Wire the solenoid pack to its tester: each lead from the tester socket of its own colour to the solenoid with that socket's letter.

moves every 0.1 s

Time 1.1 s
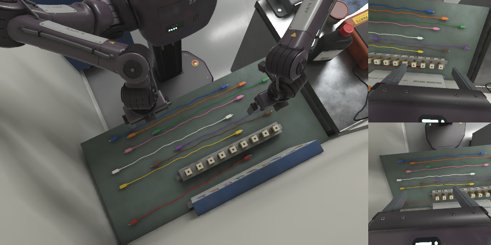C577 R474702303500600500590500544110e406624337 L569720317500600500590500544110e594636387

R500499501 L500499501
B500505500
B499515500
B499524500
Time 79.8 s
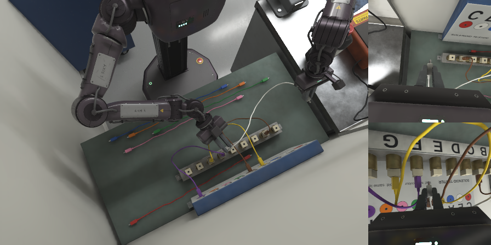C577 R544756283564542436571500570012e429692307 L612732328517593467410501456012e622653421

R513506502
R513502504
R510500504
R507499503
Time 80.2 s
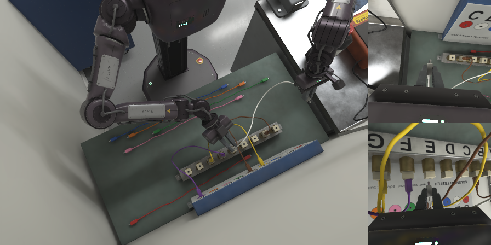C577 R549758284564542436571500570012e434695306 L612733328517593467410501456012e622653421

hold
hold
hold
hold
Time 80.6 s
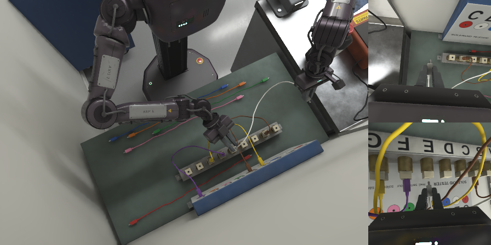C577 R550758284564542436571500570012e435695306 L612732328517593467410501456012e622653421

hold
R498500500 L498499500
hold
hold
hold
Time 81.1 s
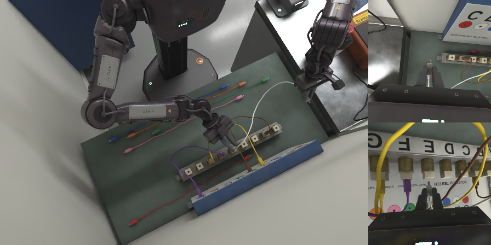C577 R549758284564542436571500570012e435695306 L612732328517593467410501456012e622653420

hold
R498500501
R498502501
R499504501
R499505501
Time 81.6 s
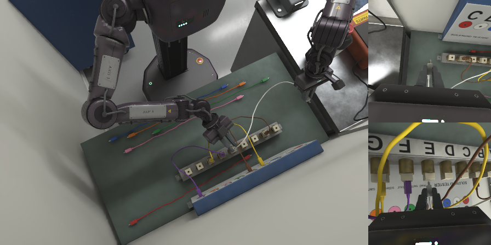C577 R549759284564542435571500570012e435695306 L612732328517593467410501456012e622653420

R499506501
R499506501e506500499
hold
hold
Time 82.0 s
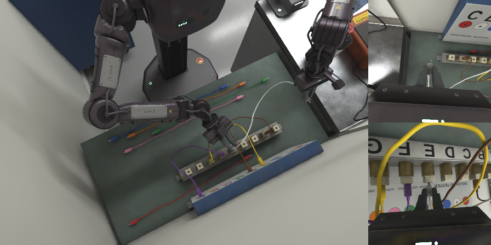C577 R549760284564541435571500570012e437695306 L612732328517593467410501456012e622653420

L499499500
hold
hold
R498509501
R498514501
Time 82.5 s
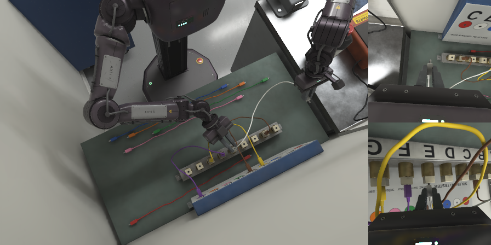C577 R549761284564541435571499570012e437695306 L612732328517593467410501456012e622653420

R498516501
R499517501 L500500500500501501500
hold
R498514501 L500501499500500500500
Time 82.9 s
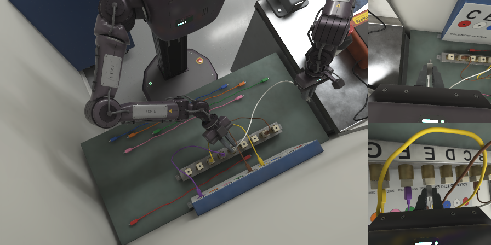C577 R549762284564540434572500570012e438697306 L611732329516593466410500457012e622653420

R498510501
R498506501
R498503501
R498501501
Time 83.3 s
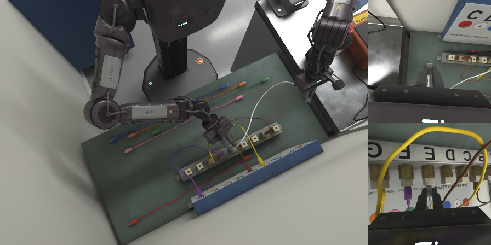C577 R549762284564541435571500570012e437696306 L612733328516593467410500456012e622653420

R498500501
R499499501
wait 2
R498499501500500500514
L499499501
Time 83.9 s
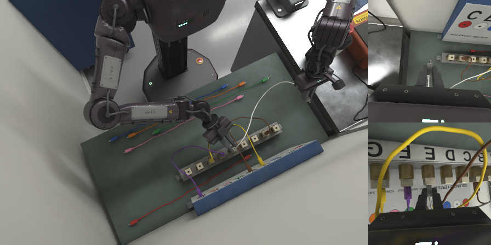C577 R549762284564542435571500570012e437696306 L612732328516593467410500456012e622653421

hold
hold
hold
R499499501
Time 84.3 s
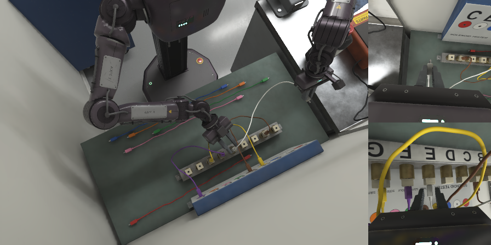C577 R549762284564542435571500570026e436696306 L612732328516593467410500456012e622653421

hold
R497498503
R493495507
R486491514e492493500
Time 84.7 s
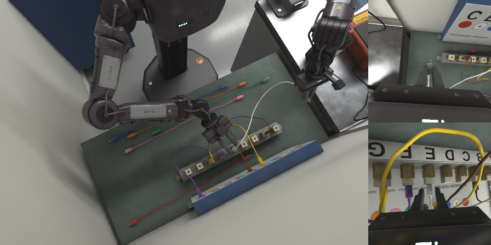C577 R548761285564542435571500570026e435696306 L612732328516593467410500456012e622653421

R480487520e486489501
R478482522501499502500e479488503 L498499501
R478479522502497505500 L497499500
R483478518502494507500 L493499497
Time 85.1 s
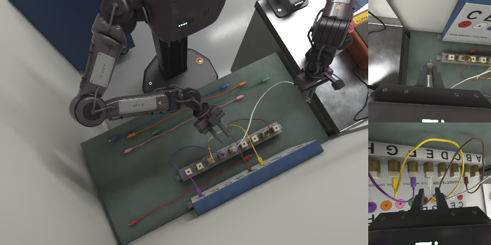C577 R539753294563546438570501572026e426690308 L611732328516593467410500456012e622653421

R488479514503492510500 L488499495
R490479510504491511500e484482505 L483499493
R490480508505491512500e494479500 L478499491
R487484505505491514500 L475499489
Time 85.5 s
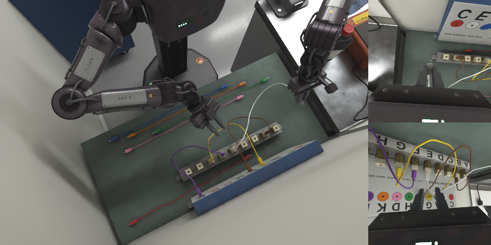C577 R535744299563559449559508581026e418683310 L605732325516593467410500456012e620651415

R483489502505491514500 L474499488
R479495500505491514500 L473500488
R476499499505491515500 L472499487
R474502497505490515500 L474500486e488493474
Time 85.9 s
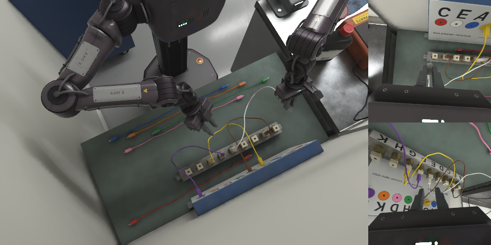C577 R526742299555575462545513589026e415677311 L593732319517593467410500456012e616649404

R474503497505490514500 L478502484e487494475
R474503497505490514500 L484504481
R475503497505490514500 L490507478
R475503497505490514500 L495509476
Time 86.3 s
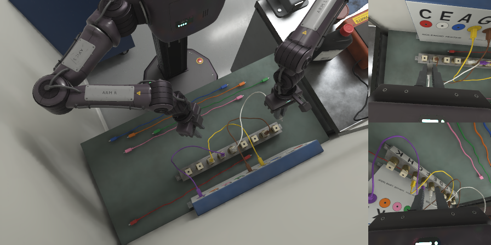C577 R514743298542587476527513595026e412673313 L585734310517593467410500456012e611647393

R474503497505490514500e504489499 L497510474
R474502497504491514500e506486498 L499511473
R473502497504491514500e505488498 L503514474
R473502497505490514500e508490497 L506514475
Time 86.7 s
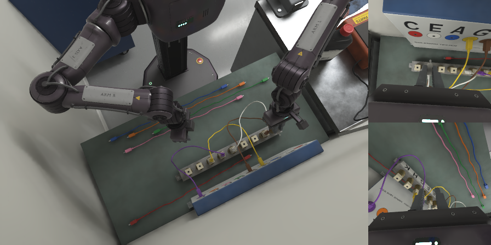C577 R503745296525596488511510599026e413669313 L585740298516593467410500456012e606650383

R474501497505490514500e509486497 L509512477
R475501497504490513500e512484497 L509508482
R476501498504491513500e512483497 L508504488
R481500499504493510500e513486497 L505500492
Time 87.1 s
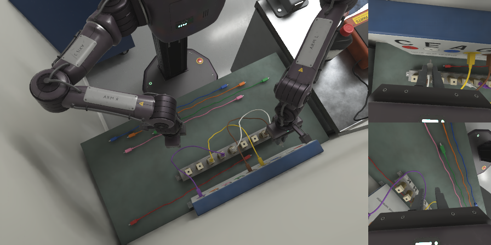C577 R491745294507600497494503600026e416662313 L589744289516593467410500456012e603654378

R487499499502495507500e510489498
R492499500501498504500 L501499500
R497500501500499502500
hold
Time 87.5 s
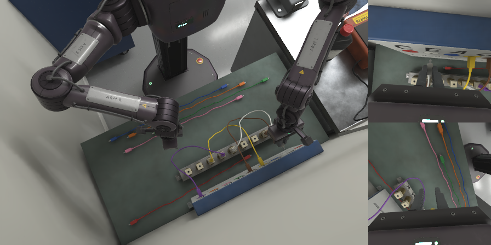C577 R487745294500600500489500599026e418659312 L589744288516593467410500456012e602654377

hold
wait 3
R501499502 L501500503
hold
hold
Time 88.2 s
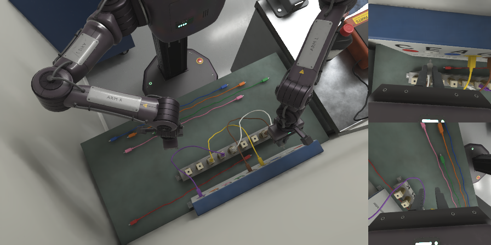C577 R488745294500600500489500599026e419659312 L589745288516593467410500456012e602654377

hold
L502498495
L503498490
L503499491
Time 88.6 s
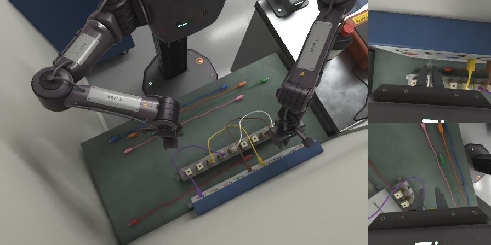C577 R488745294500600500489500599026e419659312 L590744285516593467410500456012e601655376

L503499494
L503498496
L503498496
hold
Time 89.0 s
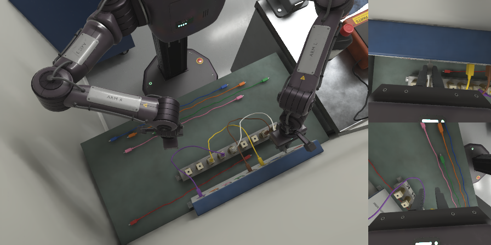C577 R488745294500600500489500599026e419659312 L591744283516593467410500456012e600655374

hold
hold
L505499493
L507499489
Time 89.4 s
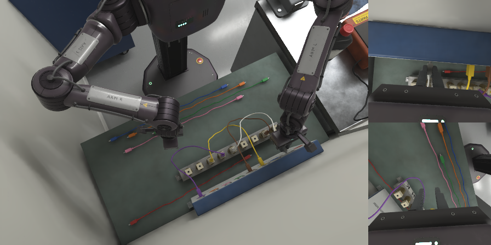C577 R488745294500600500489500599026e419659312 L592744283516593468410500457012e599656374

L508499488
L507499489
L507499489
L507499490
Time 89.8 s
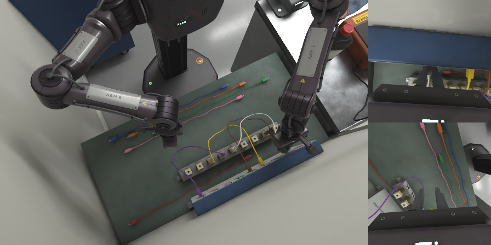C577 R487745295500600499489501599026e419659312 L592744282516594469410501457012e598657372

L505499493
L503499497
L502499499
R501499501 L501499500
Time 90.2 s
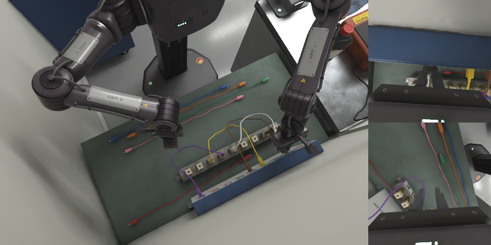C577 R488746294500600500489500599026e419659312 L592744282516593468410501457012e599656373

L501499501
L500499502
hold
hold
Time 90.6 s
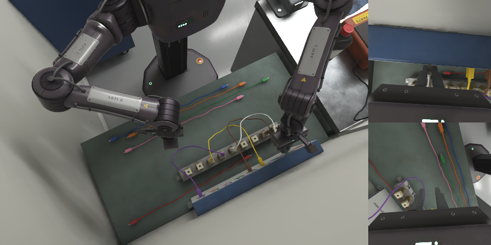C577 R488746293500600500489500599026e419659312 L592744282516593467410500456012e600656374

L500499502500500500514
hold
hold
hold
hold
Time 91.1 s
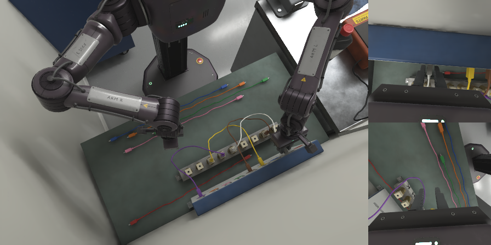C577 R488745294500600500489500599026e419659312 L592744282516593467410500456025e600656374

hold
hold
L500496503
L499490505
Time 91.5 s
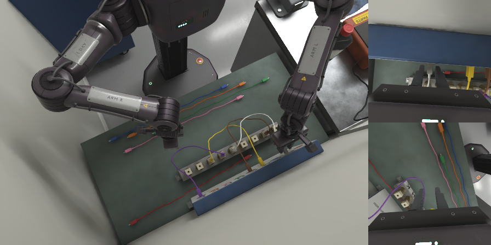C577 R488745294500600500489500599026e419659312 L592743283517593467410500456026e600656374

L497481508500499500500
L495475512500497501500
L495477517500494502500
L495483520500490502500e502489508
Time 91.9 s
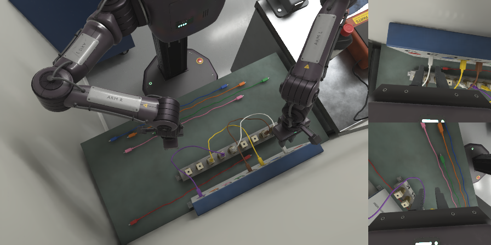C577 R488745294500600500489500599026e419659312 L590734288517593468413499450026e602651378

L496492521500487503500
L497498522501484504500
L497502522501482504500
L496502522501482504500
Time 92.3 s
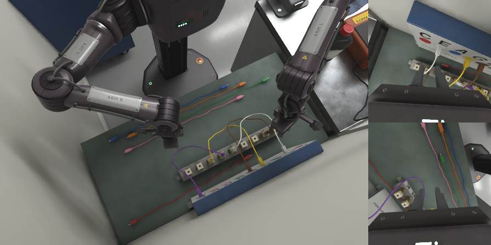C577 R488745294500600500489500599026e419659312 L588733297519594473428495430026e604649381

L497502522501483504500
L496502522501483504500e501497504
L496503523501482504500e499493504
L496502522500482504500e501495504
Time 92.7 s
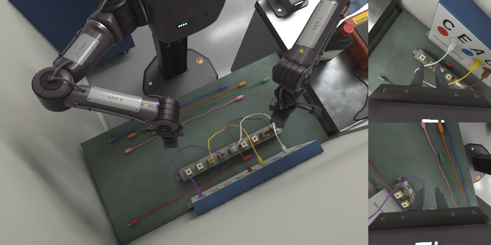C577 R488745294500600500489500599026e419659312 L587734306520596479450492414026e605648384

L497502522500482504500e502496505
L497502522501483505500e500495505
L496502522501483505500e501497505
L496501522501482504500e501496505
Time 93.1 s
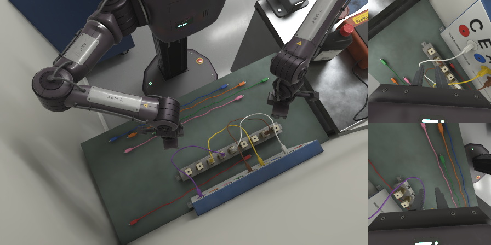C577 R488745294500600500489500599026e419659312 L585736316518597485475490404026e606646388

L496502522501482504500e501494505
L495502522501483504500e503497506
L496502522501483504500
L497502522501482504500
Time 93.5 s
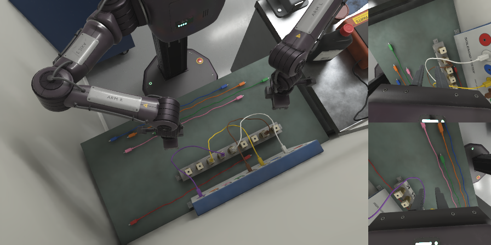C577 R488745294500600500489500599026e419659312 L583736324516598490499490400026e608645391

L499503521501482505500
L502505520501483505500e506501510
L506506519501483504500e505497512
L508506518500482504500e507502512
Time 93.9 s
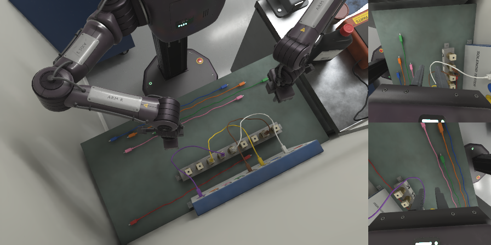C577 R488745294500600500489500599026e419659312 L585739333510599496530493405026e611645396

L510507518500482504500e510507513
L511508518501483504500
L511508518501483504500
L511507517501483504500
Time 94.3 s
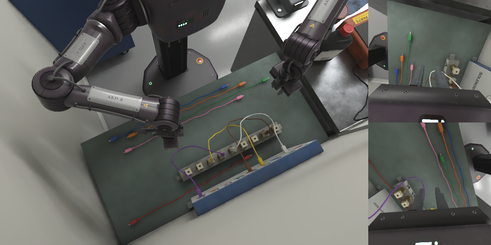C577 R488745294500600500489500599026e419659312 L590743340505600499555496416026e616649403

L511507516501483504500
L509506515500485504500
L507505512500489503500
L504503508500493501500
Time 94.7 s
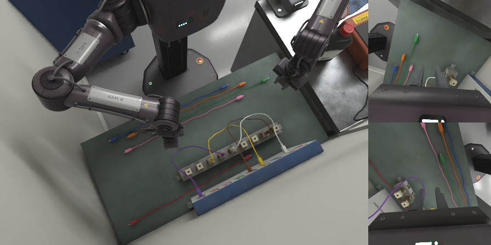C577 R488745294500600500489500599026e419659312 L594745346500600500571500429026e620653411

L501501504500496500500
hold
hold
hold
L500499501
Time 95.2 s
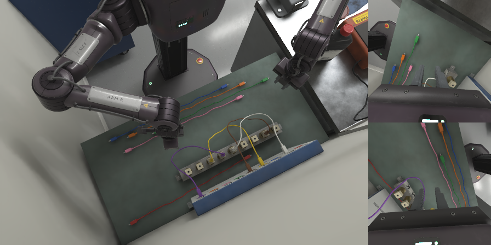C577 R488745294500600500489500599026e419659312 L594745346500600500572500431026e621654412

hold
B496500500
B483499500
B468497500
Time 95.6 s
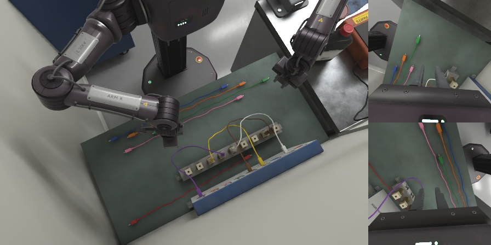C577 R487746296500600500489500599026e417659315 L592746349500600501572501431026e619654414

B458496500
B457496500
R498499502 L499499502500500500500 B466497500
L502502497 B483498500
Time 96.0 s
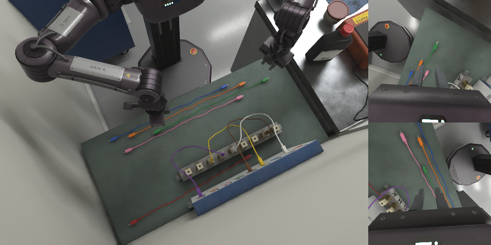C577 R476744314501600499489501599026e408659330 L582744366500600499572499431026e610654429

L504504493
hold
hold
hold
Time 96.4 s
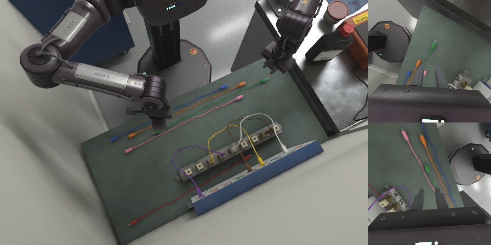C577 R478746310500600500489500599026e409659330 L584746362500600501572501431026e610654429

hold
hold
hold
hold
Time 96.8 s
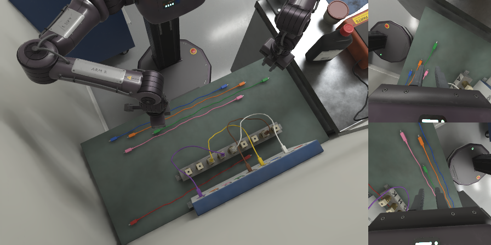C577 R477745312500600500489500599026e408659330 L583745364500600500572500431026e610654430

hold
R494503497499498502500e503495500 L494503497501501499500
R486507493498497504500e505492500 L486506492501503497500
R477512485498495507500e507496498 L477511484503506495500
